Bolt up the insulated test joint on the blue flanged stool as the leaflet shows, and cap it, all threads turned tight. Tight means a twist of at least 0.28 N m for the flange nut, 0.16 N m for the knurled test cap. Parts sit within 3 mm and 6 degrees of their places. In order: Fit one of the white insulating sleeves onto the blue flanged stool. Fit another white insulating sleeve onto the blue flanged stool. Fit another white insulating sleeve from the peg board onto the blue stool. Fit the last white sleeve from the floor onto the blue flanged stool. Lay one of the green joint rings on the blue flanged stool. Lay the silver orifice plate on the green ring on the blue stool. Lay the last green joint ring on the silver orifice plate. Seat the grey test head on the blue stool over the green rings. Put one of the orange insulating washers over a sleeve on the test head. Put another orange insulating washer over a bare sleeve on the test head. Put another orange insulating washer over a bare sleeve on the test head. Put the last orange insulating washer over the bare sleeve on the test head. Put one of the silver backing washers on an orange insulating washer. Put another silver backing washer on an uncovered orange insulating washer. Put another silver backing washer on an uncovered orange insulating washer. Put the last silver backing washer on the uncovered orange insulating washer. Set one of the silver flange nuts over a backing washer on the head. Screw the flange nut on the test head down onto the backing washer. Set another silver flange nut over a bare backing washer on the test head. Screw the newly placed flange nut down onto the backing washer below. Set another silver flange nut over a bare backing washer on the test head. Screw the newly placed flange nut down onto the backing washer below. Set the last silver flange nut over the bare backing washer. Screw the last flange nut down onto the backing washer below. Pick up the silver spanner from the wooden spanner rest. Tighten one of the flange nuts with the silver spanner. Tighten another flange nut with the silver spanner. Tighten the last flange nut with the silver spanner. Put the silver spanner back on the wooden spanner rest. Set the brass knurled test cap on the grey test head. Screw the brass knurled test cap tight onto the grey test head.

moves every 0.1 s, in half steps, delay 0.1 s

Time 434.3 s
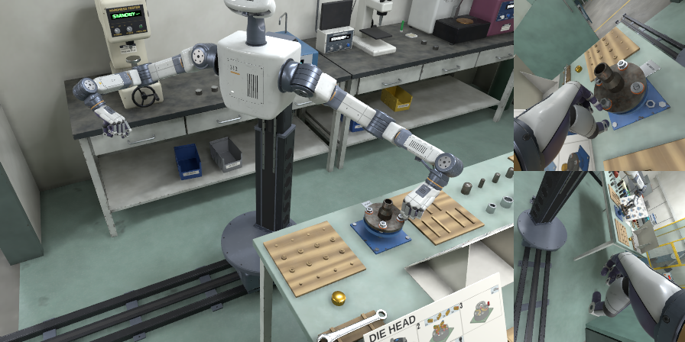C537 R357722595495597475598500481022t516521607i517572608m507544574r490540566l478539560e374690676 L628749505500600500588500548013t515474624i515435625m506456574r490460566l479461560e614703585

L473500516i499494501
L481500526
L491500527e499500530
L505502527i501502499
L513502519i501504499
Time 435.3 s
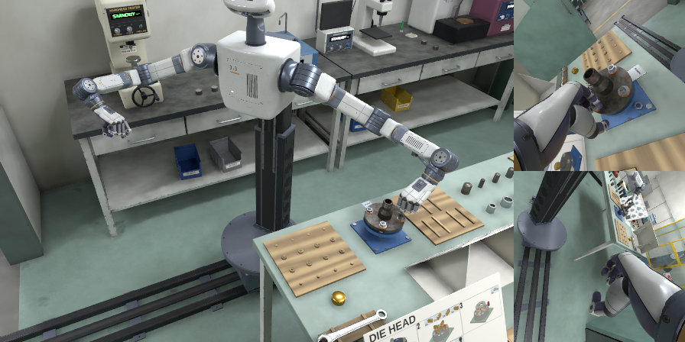C537 R356722595495597475598500481022t516521607i517572608m507544574r490540566l478539560e374690675 L630749512500600500588500547013t515474624i516436624m506456574r490460566l479461560e614703590

L509500467
L495502469i498497501
L486502473i498495502
L476500484i499494502
L472500493i498491502
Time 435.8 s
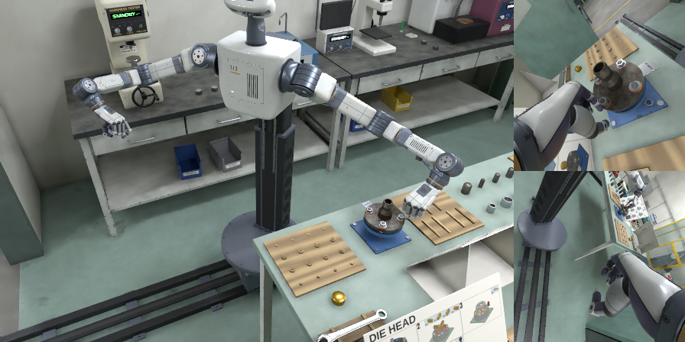C537 R357722595495597475598500481022t516521607i517572608m507544574r490540566l478539560e374690676 L630749506500600500588500548012t515474624i515438625m506456574r490460566l479461560e615702585

L471502506i499491501
L474500517i499493501
L481500526
L491500527
L503502526i501503499
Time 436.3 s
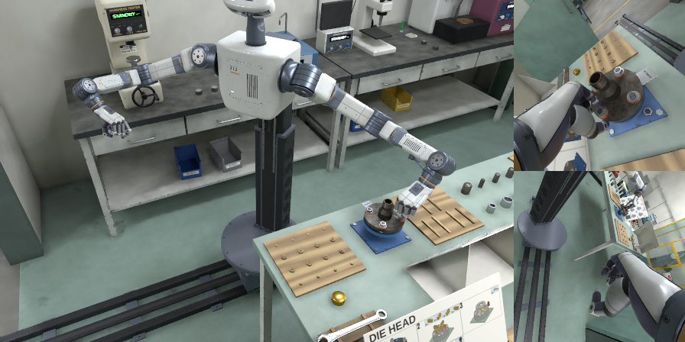C537 R356722595495597475598500480022t516521607i517572608m507544574r490540566l478539560e374690676 L624749509500600500588500547017t515474624i514428626m506456574r490460566l479461560e614704589

L513500519i501504499
L522500515i501505499
L526500506i500504499
L527500495i500506499
L526500483
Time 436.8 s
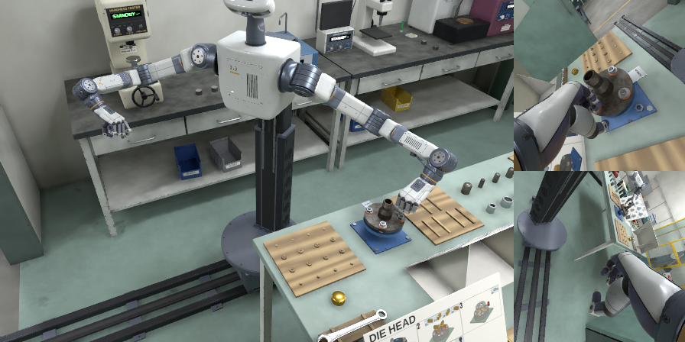C537 R356722595495597475598500480022t516521607i517572608m507544574r490540566l478539560e374690676 L628749513500600500588500547016t515474624i516430626m506456574r490460566l479461560e614704592

L520500472i499504499
L509502467i499500500
L495502469i499497500
L485500475i499496501
L478500485i498493501
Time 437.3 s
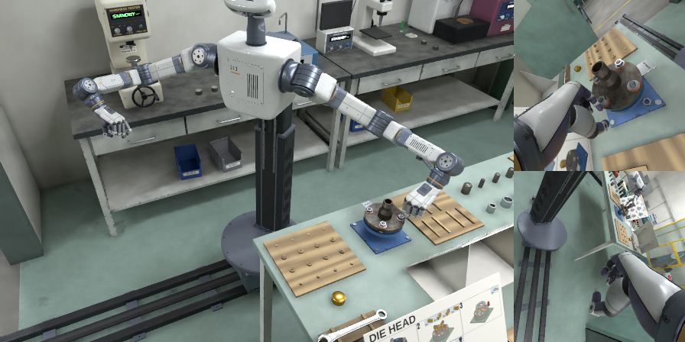C537 R357722595495597475598500481022t516521607i517572608m507544574r490540566l478539560e374690675 L630749507500600500588500548011t515474624i516439623m506456574r490460566l479461560e615702585

L472500493i498491502
L471502506i498491502
L471500515i499492501
L476500513i499496500
L481498502i500499500
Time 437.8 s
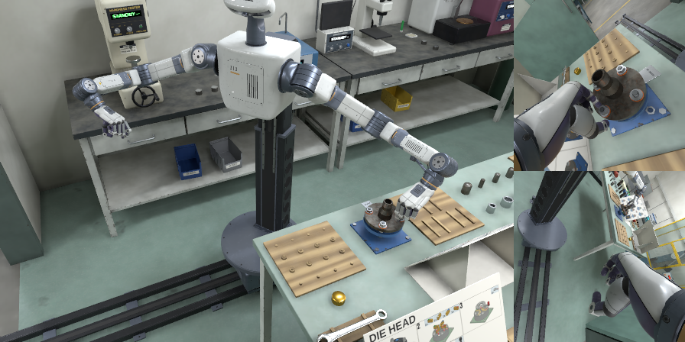C537 R356722595495597475598500480022t516521607i517572608m507544574r490540566l478539560e374690676 L624749507500600500588500547016t515474624i514429625m506456574r490460566l479461560e613704588

L489502495i501502500
Li501504500
hold
hold
hold
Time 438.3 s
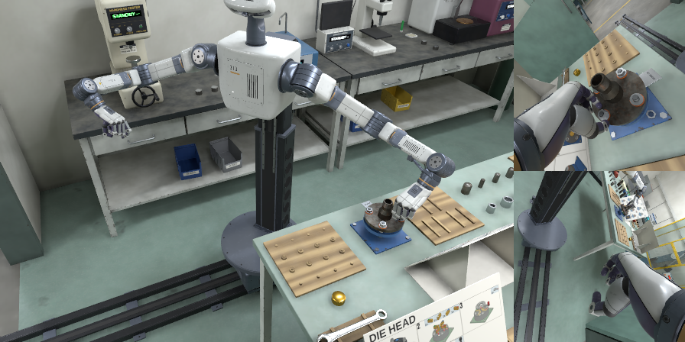C537 R356722595495597475598500481022t516521607i517572608m507544574r490540566l478539560e374690675 L623749507500600500588500547015t515474624i515432626m506456574r490460566l479461560e613705588

hold
hold
L507500503
L512500508
L509500518
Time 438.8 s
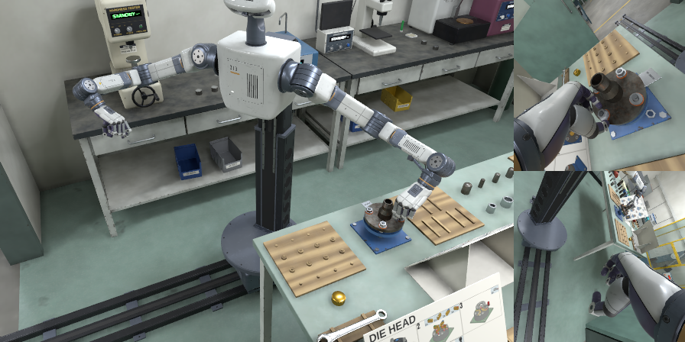C537 R356722595495597475598500480022t516521607i517572608m507544574r490540566l478539560e374690676 L624749507500600500588500547015t515474624i515432626m506456574r490460566l479461560e613705588

L504500524
L505500527
L511500523i500504499
L522500515i500505499
L526500506
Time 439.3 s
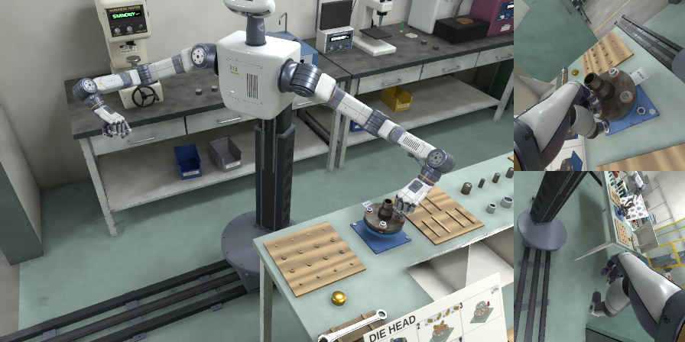C537 R356722595495597475598500481022t516521607i517572608m507544574r490540566l478539560e374690676 L626749513500600500588500547016t515474624i515431626m506456574r490460566l479461560e613705592

L528500493i500504499
L526500483
L520500472
L508500469
L497502470i499496501
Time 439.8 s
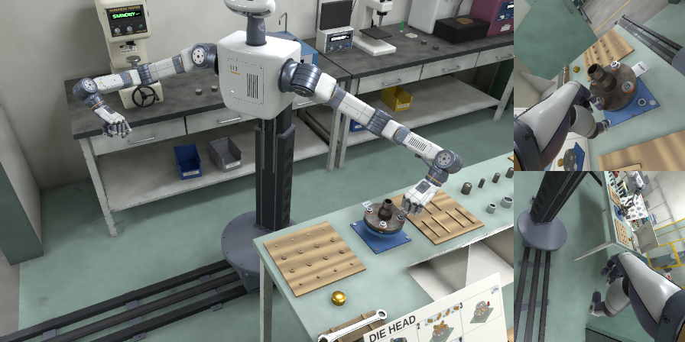C537 R357722595495597475598500481022t516521607i517572608m507544574r490540566l478539560e374690676 L631749509499600500588500547013t515474624i516437624m506456574r490460566l479461560e615703586

L485500475
L476500484i499493502e501500498
L472500493i499492502
L471502506i499492501
L474500517i499494501
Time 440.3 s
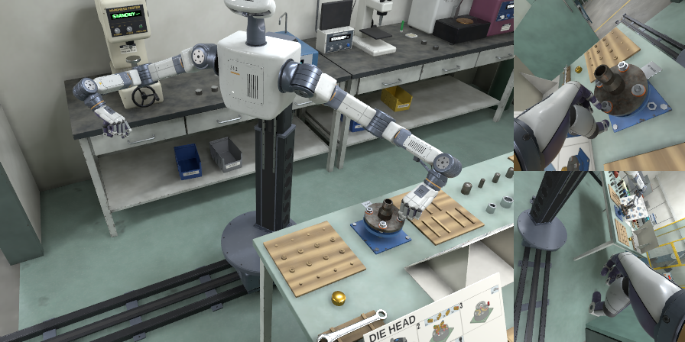C537 R357722595495597475598500480022t516521607i517572608m507544574r490540566l478539560e374690675 L627749505500600500588500547014t515474624i515432626m506456574r490460566l479461560e615702585

L483500527
L493498528i500501500
L503502526i501503499
L512502521i501505499
L520502514i501504499
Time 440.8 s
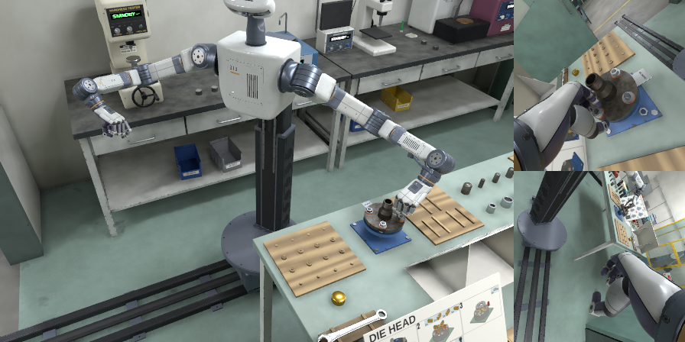C537 R356722595495597475598500480022t516521607i517572608m507544574r490540566l478539560e374690676 L625749512500600500588500547016t515474624i515430626m506456574r490460566l479461560e613704592

L526500506i500504499
L529500496i500506499
L527500484
L520500472i499505499
L510500465
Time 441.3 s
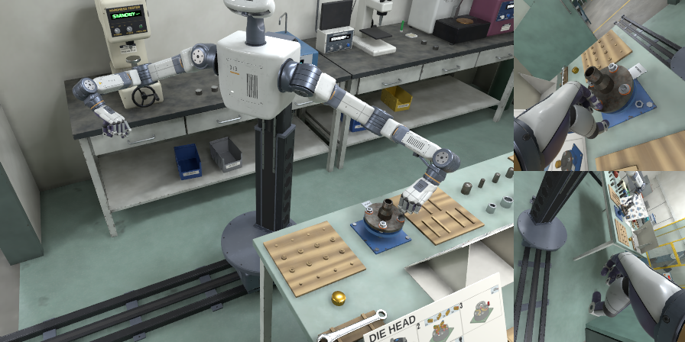C537 R356722595495597475598500481022t516521607i517572608m507544574r490540566l478539560e374690675 L630749512500600500588500547013t515474624i516435625m506456574r490460566l479461560e614703590

L497502470i499499500
L487500476i499496501
L478500485i499495501
L474500494i499494502
L471502506i499492502
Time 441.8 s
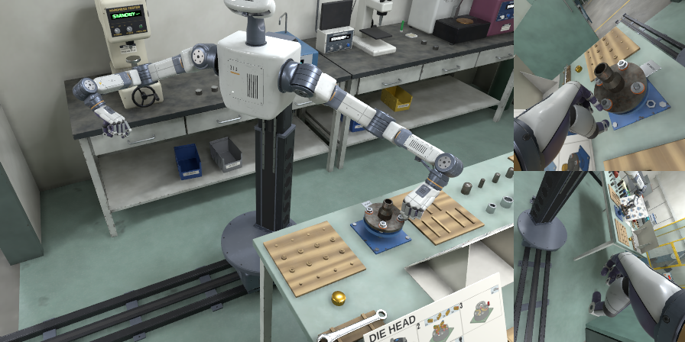C537 R357722595495597475598500481022t516521607i517572608m507544574r490540566l478539560e374690675 L628749505500600500588500548011t515474624i516438624m506456574r490460566l479461560e615703585

L470502517i498491502
L473502514i499492501
L480500506
L488498497i501501500
Li501503499
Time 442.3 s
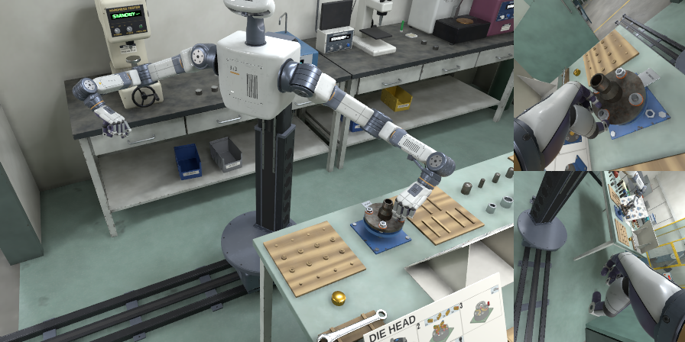C537 R356722595495597475598500480022t516521607i517572608m507544574r490540566l478539560e374690676 L623749507500600500588500547016t515474624i515429626m506456574r490460566l479461560e613705588

hold
hold
hold
L502502501504464502500
L504506500506426505500
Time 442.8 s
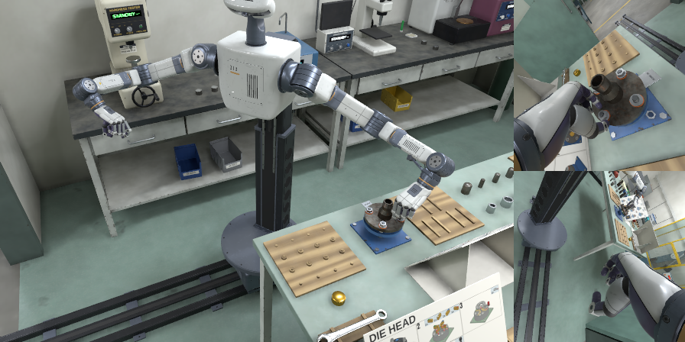C537 R356722595495597475598500480022t516521607i517572608m507544574r490540566l478539560e374690676 L623749506500600501585500553015t515474624i515432625m506456574r490460566l479461560e613705589

L504506502507402508500
L502500501506400510500
L502500501506400512500
L503500499504406511500t500496500i500503500
L502500501501438507500
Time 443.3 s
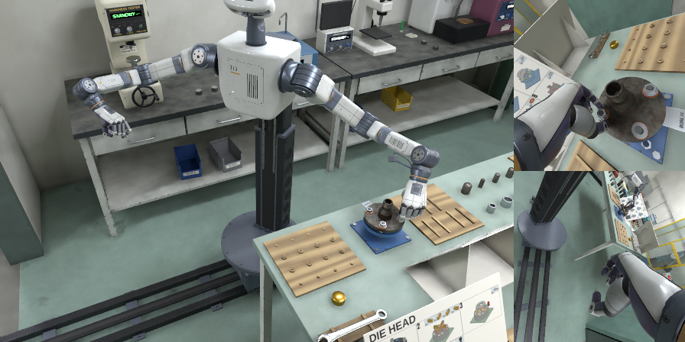C537 R356722595495597475598500480022t516521607i517572608m507544574r490540566l478539560e374690676 L623750507489599502518500598014t515473624i515433625m506456574r490460566l479461560e604714603

L500500500t500496500
Lt500496500i500503500
hold
Lt500497500i500503500
Lt500494498i500505498
Lt502477492i503522492m500500497r500500497l500500498
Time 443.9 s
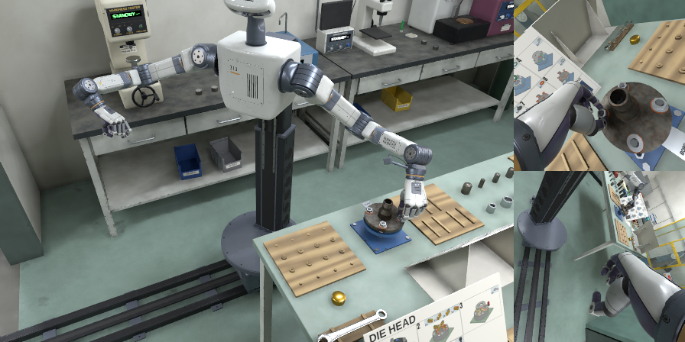C537 R356722595495597475598500481022t516521607i517572608m507544574r490540566l478539560e374690676 L623750507488599501507500600006t516468624i515437625m506456574r490460566l479461559e603715604

Lt505463481i507535482
Lt505459477i508538478m500500497r500500497l501500497
L500500500500502500500i508538478m500500497r500500497
L498498499500514500500m500500497l501499498
L499500497500526500500m500500497r500500497l500500498
L499500497500534500500m500500497l500500498
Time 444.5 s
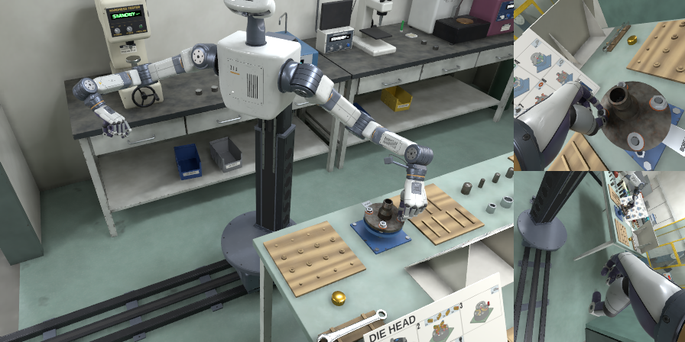C537 R357722595495597475598500481022t516521607i517572608m507544574r490540566l478539560e374690675 L623750507488599501512500599003t516465624i515438624m507456569r490460561l479460556e603715604

L499500497500536500500m500500497r500499497l500500498
L498500499500536500500
L498500499500536500500m500500497r500499497l500499498
L498500499500536500500
L496500498502536501500
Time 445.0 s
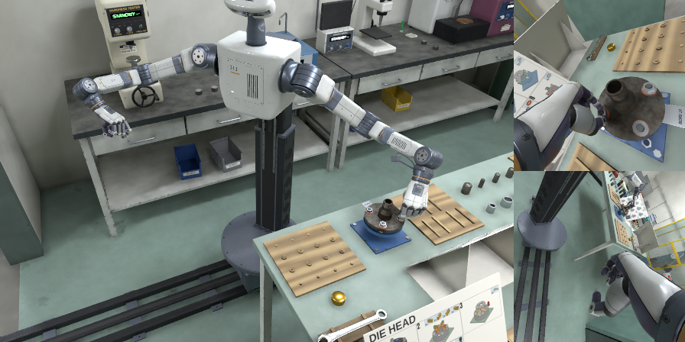C537 R357722595495597475598500481022t516521607i517572608m507544574r490540566l478539560e374690675 L624750507489599505543501590003t517465624i515438624m507456564r490459557l478459552e608711598

L496500498502536501500m500499498r500499499l500499499
L496498498500536500500
L496498498500536500500
L496500498500536500500
L496498498500536500500
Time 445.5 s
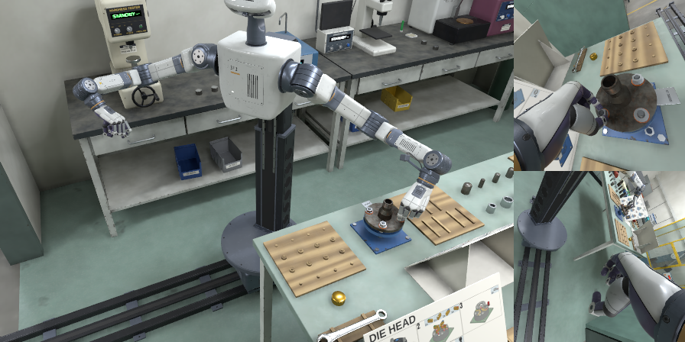C537 R357722595495597475598500481022t516521607i517572608m507544574r490540566l478539560e374690675 L624750507491599508565500576004t517466624i515438624m507455562r490458556l478458551e611708592

L496498498500534500500
L496498500502524501500
Lt501461478i508539477r499499499
hold
Lt500469485i506531485r500499500
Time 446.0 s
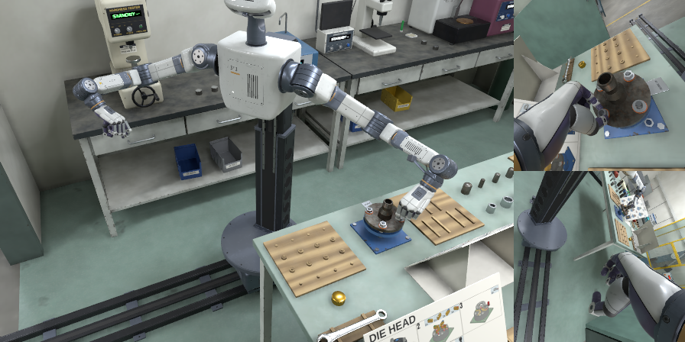C537 R357722595495597475598500481022t516521607i517572608m507544574r490540566l478539560e374690675 L624750506492599510579500562004t518466624i515438624m507455562r490457556l478458551e613705586

Lt500489496i502511496r501500500
Lt501501500i500499500
Lt501503500i500497500r500501500
Lt501503500i500495500
L500500500
Li500499500
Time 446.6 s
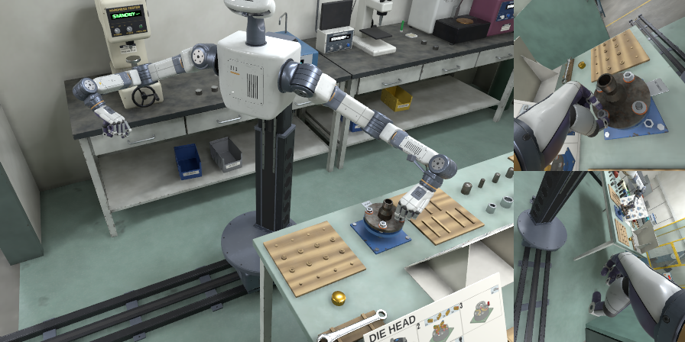C537 R356722595495597475598500480022t516521607i517572608m507544574r490540566l478539560e374690676 L623750507492599510579500562010t518470624i515434624m507455562r490458556l478458551e613705586

Lt499504500i500502500m500501502r500501502l500501501
Lt498504500i500501500m500502507r500501504l500502504
Li500499501m500501509l500501503
Lt498501501m500502505r500501506l501501505
Lm500501503l501501504
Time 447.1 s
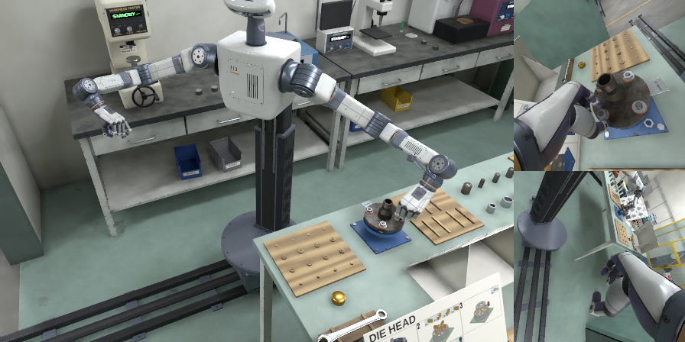C537 R356722595495597475598500480022t516521607i517572608m507544574r490540566l478539560e374690676 L623750507492599510579500562014t517474624i515433625m507457570r490459560l478460554e613705586

Lm499500502r500500504l501501504
Lt499500500m499499503r500500502
L500500500500478500500r500500502
L501500503501440498500i499500500l500500501
L500502504501408498500m500499501e466536584
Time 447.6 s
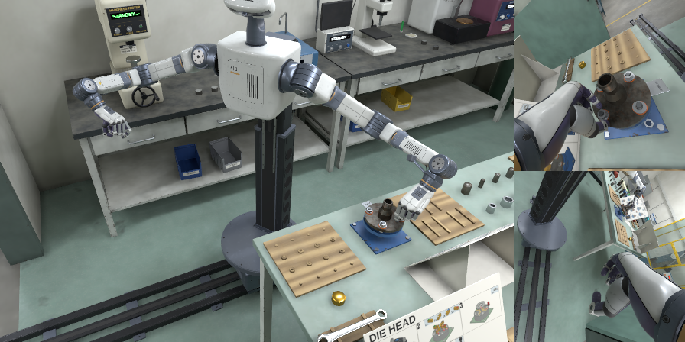C537 R357722595495597475598500480022t516521607i517572608m507544574r490540566l478539560e374690676 L623750506491599509573500569014t515474625i515433626m506457573r491460566l479461559e612707590

L500500504498394499500
L500498504498394499500
L501500503500394500500
L500500500500414500500t500494500i501506500
L498500499497452501500
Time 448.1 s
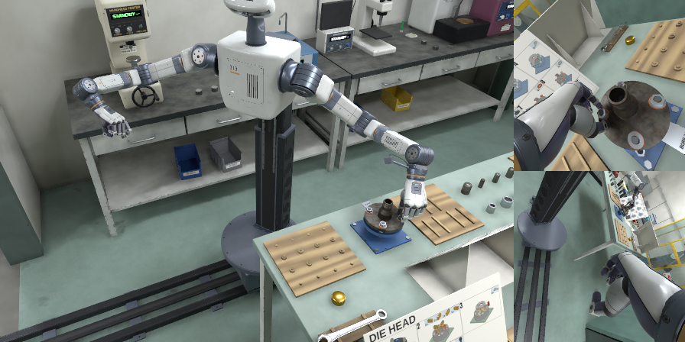C537 R356722595495597475598500480022t516521607i517572608m507544574r490540566l478539560e374690676 L623750507488599500495499600015t515474625i515432626m506456574r491460566l479461560e601716607

L498500499498484499500t500494500i501506500
Lt500495500i500501500
Lt500492498i501509498
Lt502476491i504525490m500500498r499500498l500499498
Lt505462480i508539479m500500497r500500497l501500497
